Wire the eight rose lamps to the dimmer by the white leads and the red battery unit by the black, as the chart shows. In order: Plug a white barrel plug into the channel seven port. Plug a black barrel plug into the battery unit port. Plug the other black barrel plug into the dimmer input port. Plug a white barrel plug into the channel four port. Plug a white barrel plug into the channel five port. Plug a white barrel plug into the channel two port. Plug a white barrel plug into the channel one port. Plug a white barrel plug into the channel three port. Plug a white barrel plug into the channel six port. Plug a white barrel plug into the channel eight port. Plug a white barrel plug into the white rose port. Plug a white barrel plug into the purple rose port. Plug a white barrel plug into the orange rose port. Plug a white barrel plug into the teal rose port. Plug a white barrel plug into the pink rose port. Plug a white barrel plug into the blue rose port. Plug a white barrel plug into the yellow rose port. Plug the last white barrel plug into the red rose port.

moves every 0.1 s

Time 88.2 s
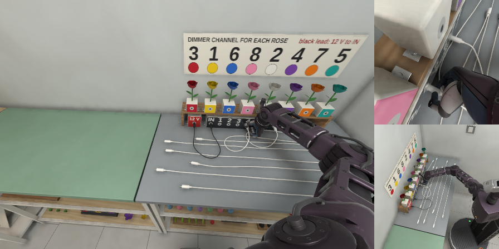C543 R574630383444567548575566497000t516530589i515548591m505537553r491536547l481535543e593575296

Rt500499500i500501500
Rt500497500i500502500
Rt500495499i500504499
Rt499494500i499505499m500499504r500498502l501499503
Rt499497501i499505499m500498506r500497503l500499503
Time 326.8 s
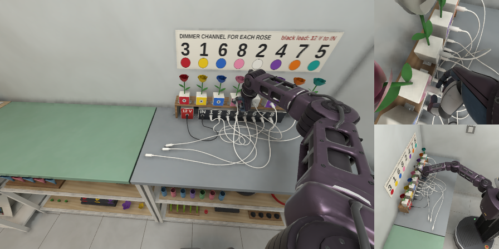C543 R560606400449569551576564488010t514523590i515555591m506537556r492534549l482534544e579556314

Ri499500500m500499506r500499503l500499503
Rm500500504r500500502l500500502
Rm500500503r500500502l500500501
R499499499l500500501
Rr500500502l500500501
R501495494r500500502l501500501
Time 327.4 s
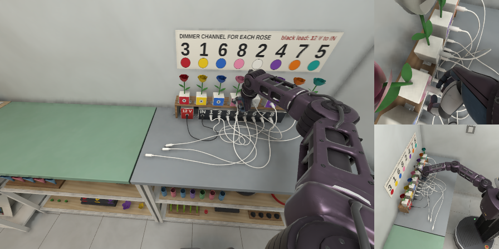C543 R560606400449569551576564488009t514524590i514555592m506536562r492534553l482533548e579556314

R505486485501499499500l501500501
R500482474503494498500r500500502l500500501
R488485465505488496500l500500501
R475491461506483494500l500500501
R466496462506481494500
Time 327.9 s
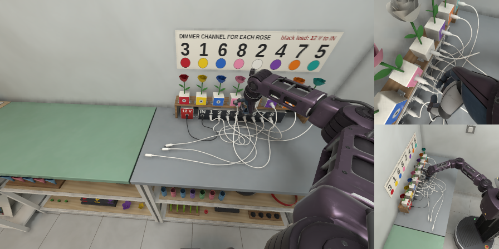C543 R556600388446569548580560503009t515524590i514555592m506536562r492534556l482533549e590555305

R460502467506481494500l500500501
R457507472507481494500
R455510476507481494500
R454512479507481495500e495501507
R453513481507481495500
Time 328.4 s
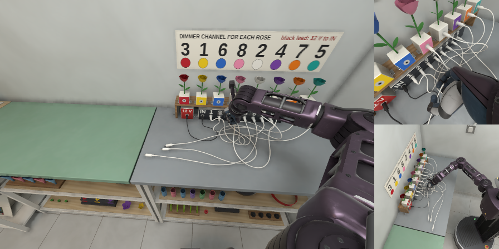C543 R536603374440570538580549535009t515524590i514555592m506536562r492534556l482533550e592556303

R453513482507481494500
R454514481507482494500
R455513482507482494500
R455513482507481494500
R456512483507481494500
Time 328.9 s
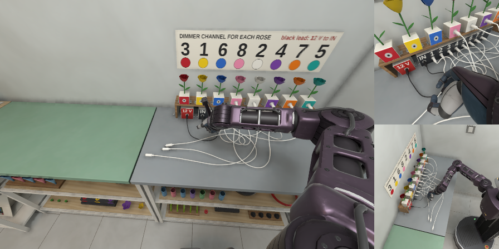C543 R513610365437573526568535565009t515524590i514555592m506536562r492534556l482533550e584559310

R457511483507482494500e479506516
R457512482507482494500e475505517
R456512483507482494500
R457512483507482494500
R457512483507482494500
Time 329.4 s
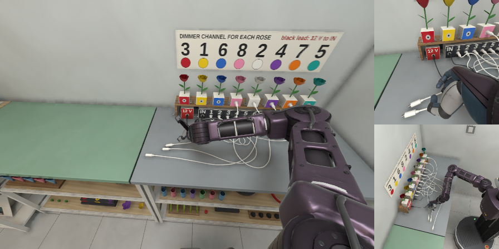C543 R491617356438577516547519586009t515524590i514555592m506536562r492534556l482533550e571563318

R459513482507482495500
R459516482507481495500e472510511
R460519481507481494500e470511510
R463520482507482494500e468509509
R467521483507484495500
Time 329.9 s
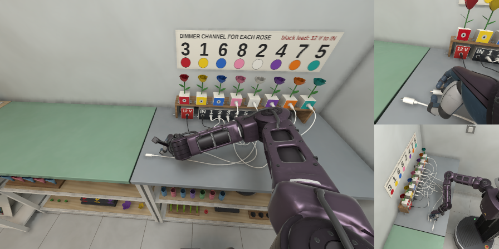C543 R471625348443582506518505598009t515524590i514555592m506536562r492534556l482533550e556568324

R476516486505488496500
R488509492503494498500
R497502497
hold
hold
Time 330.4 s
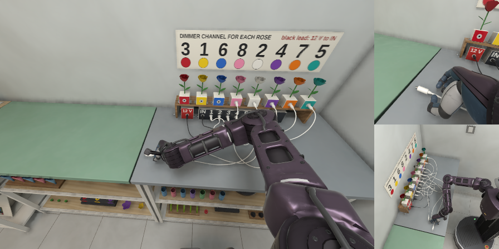C543 R465630344445584504507500600009t515524590i514555592m506536562r492534556l482533550e551571325

R491503503
R483507506499499500500
R481510506
R485511504
R491511502
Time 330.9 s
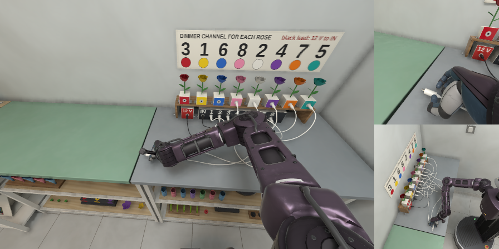C543 R459634347445584503506501600009t515524590i514555592m506536562r492534556l482533550e545574325

R496509500
R499506499
hold
R499500499500500499500
hold
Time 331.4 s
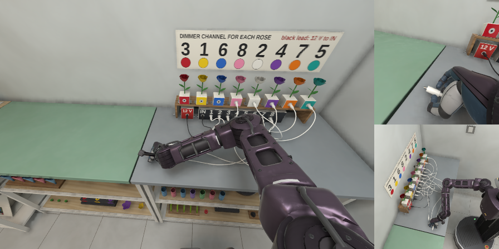C543 R458636347446584503506501600009t515524590i515555591m506536562r492534556l482533550e543576325

hold
hold
Rt500505500i501495500
R500499499
hold
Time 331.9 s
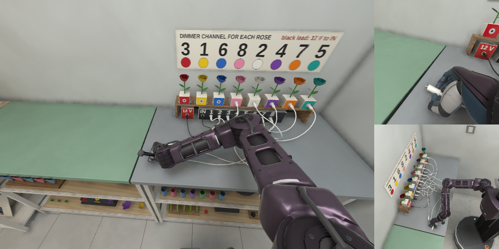C543 R458636347446584503506501600004t515528590i515551592m506536562r492534556l482533550e543575325

Ri500496500
Rt500502498i500496498r500500499
R499499499t501511493i502487492m500500498r500500497l501500498
Rt503520487i505480486m500500497
R500497499t503521487i504480486
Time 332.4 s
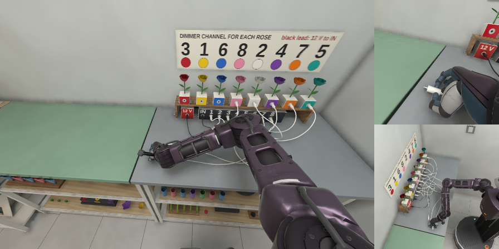C543 R458636347446584503506501600000t514529589i518548590m506536560r492534554l482533549e543575325

R502489501500502501500m500500497r500500498l501500498e503491502
R506479503498504502500t504519489i503482488m500500497r500500498
R513472507495508504500t504518490i504483489r500500498l500500498
R520471511493513506500t504516491i504485490m500500497r500500498l500500498
R526474514491516508500t503514492i503486491r500500498
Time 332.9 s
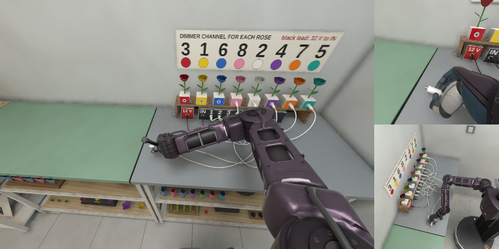C543 R464625351441581505520509598000t513529590i516547591m506536556r492534551l482533546e549570326

R530479515491517508500t503513493i503487493m500500497r500500498l500500498e527487496
R532483516491516508500t503512493i503488493r500500498
R533486516491516508500t502511494i502489494m500501498r500501498l500501498
R534488516490516508500
R535489516490517507500t502510495i502490494m500501499
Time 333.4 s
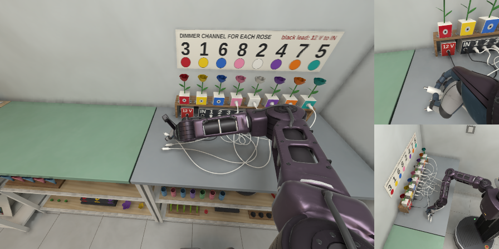C543 R481617359432573510543529586001t513529590i517548591m506537553r492534548l482534543e563565322

R535489516491517507500r500501499l500501499
R535489516491517508500e524490489
R534490516491516508500
R534490516491516507500
R534490515491516507500
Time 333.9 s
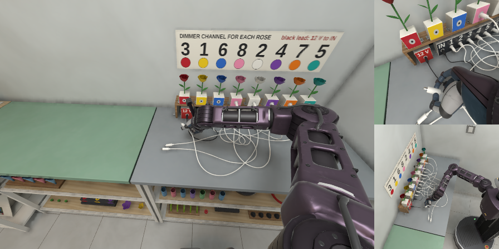C543 R496613367427566518559546567001t513529590i518547591m506538552r492535547l482535542e575561317

R534489516491516508500
R533489515491516508500
R533490515491516507500
R533489516491517507500
R533490516491517508500
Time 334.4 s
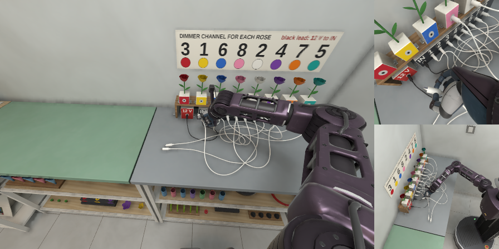C543 R515607376426559531567565537001t513529590i518547591m506538552r492535547l482535542e582559311

R533490516491516508500
R533491516491516507500e507492495
R532493519491516507500t504510495r499501500
R531496521491517508500
R527501525491517508500
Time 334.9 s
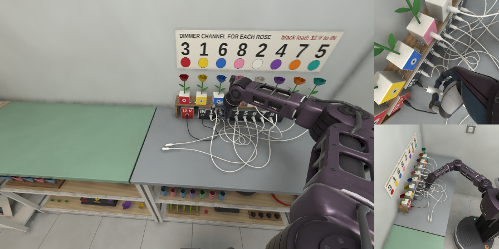C543 R530603385427555541564577510001t514529590i518547591m506538552r491536547l482535542e585557309

R523505527491516507500
R516506528493512505500
R511505525496508503500
R505503515498504501500
Rt503511495i500489493
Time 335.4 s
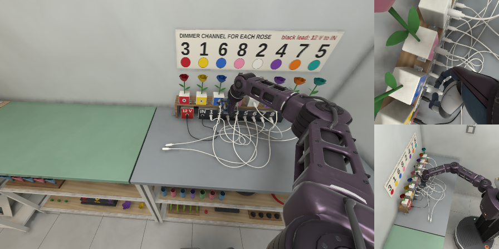C543 R539606398431554548557582490001t514529590i518547591m506538552r491536547l482535542e577558315

hold
R499498499501500500500
hold
R499499499
hold
R499500499502499500500
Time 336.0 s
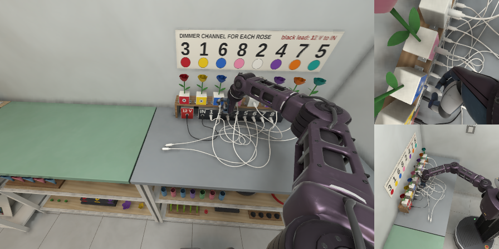C543 R538606398431554549557582490002t515528590i515547591m506538552r491536547l482535542e577558315

R498500499505497500500
R497499499506496500500
R498499500
R499499502
R499499503
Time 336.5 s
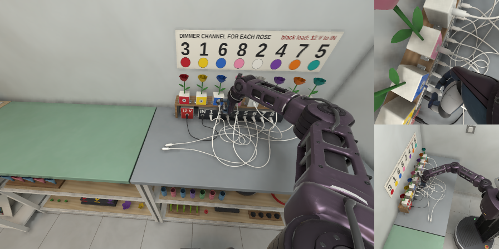C543 R538606399429551549557582497002t515528590i515547591m506538552r491536547l482535542e578559314

R499499503
R499499503
R500498502
Rt501511495
hold
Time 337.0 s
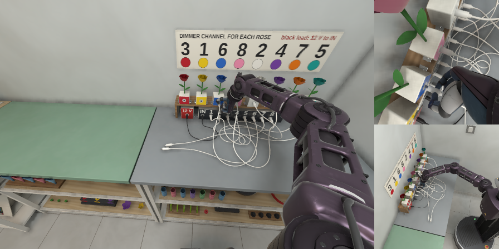C543 R538606400429551549557582497002t515529590i515547591m506538552r491536547l482535542e577559315

hold
hold
hold
R498499500t502517490i504484488m500500501l500500501
Rt503521487i505481485
R498498503t503522487i505479484
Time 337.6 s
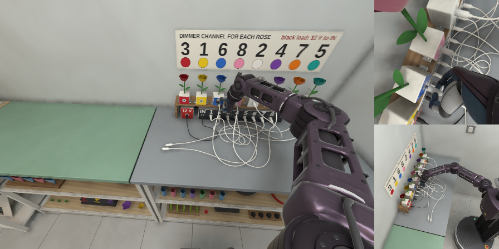C543 R538606400429551549557582497001t514529589i515548591m506538553r491536547l481535543e577559315

R498498505
R498498507m500500499
R498498508
R498497509
R498497510
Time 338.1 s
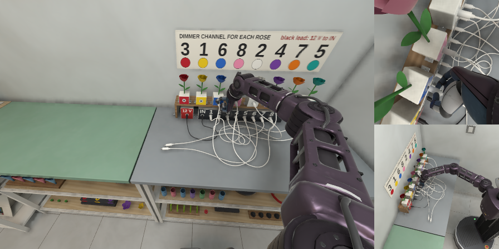C543 R538606403429551549557582496000t513530589i515548591m506538552r491536547l481535543e574559318

R497498509
hold
hold
hold
R498498500
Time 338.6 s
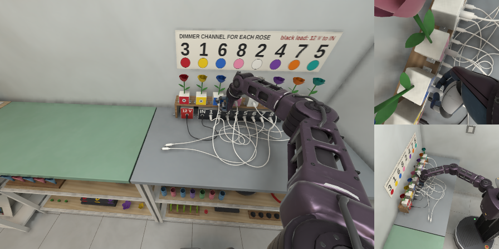C543 R538606404429551549557582496000t512530589i515548592m506538552r491536547l481535543e573560318

R498498496
R497499496
Rt504521486l500500499
hold
R498498498
hold
